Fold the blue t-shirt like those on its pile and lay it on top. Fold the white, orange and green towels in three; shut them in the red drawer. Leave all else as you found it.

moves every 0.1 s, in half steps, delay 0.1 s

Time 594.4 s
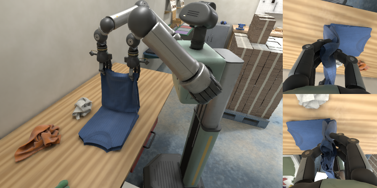C533 R446619490501600501531499595005t500492643i523508645m500514647r477507645e504530534 L492619475500600501469501405004t500508643i523495645m500486648r477493645e504526400

R492514468504500498500 L492514468503500500500
R494514472 L492514471503500500500
R494514472503500500500 L495514471504500498500
R494514472504500501500 L495516471
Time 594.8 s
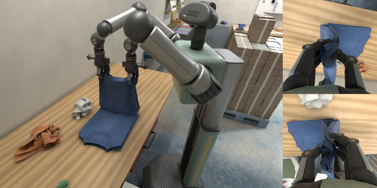C533 R444623482501600504531496595005t500492643i523508645m500514647r477507645e500532527 L489623467501600504469504405004t500508643i523495645m500486648r477493645e501529393

R494516469 L494516469503500500500
R494518472503500500500 L494516472504500501500
R493518474503500500500 L494518472
R494518472503500500500 L494518472503498500500
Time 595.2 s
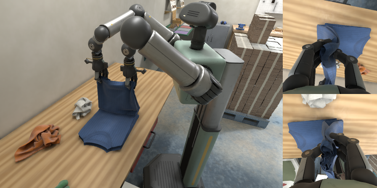C533 R442627476502600506531493595005t500492643i523508645m500514647r477507645e497534519 L488627461502600507469507405004t500508643i523495645m500486648r477493645e499532386

R494518472503500500500 L496518473504500498500
R494518475503500500500 L496518473504500498500
R494520475503500500500 L496520473503500500500e497512472
R494518475506500499500 L494520475503500500500e497512475
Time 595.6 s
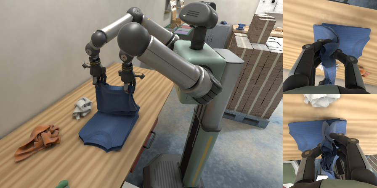C533 R440631470502600509531491595005t500492643i523508645m500514647r477507645e494538512 L486631455503600509469510405004t500508643i523495645m500486648r477493645e498535379

R496520473 L494518475506500499500e498514470
R496520473504498501500t500510496 L494520475r500506498
R494520475506500499500 L494520475504500498500
R495520478504500498500 L496522476504500498500
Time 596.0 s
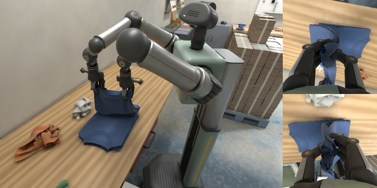C533 R438636464503599512530488594005t500492643i523508645m500514647r477507645e492541503 L484636450503599512469513406004t500508643i523495645m500486648r477493645e497537372

R495520478503500500500m500489496 L496520479506500499500i500504499
R497512488503500500500 L498510486
Rr500496499
L503498502
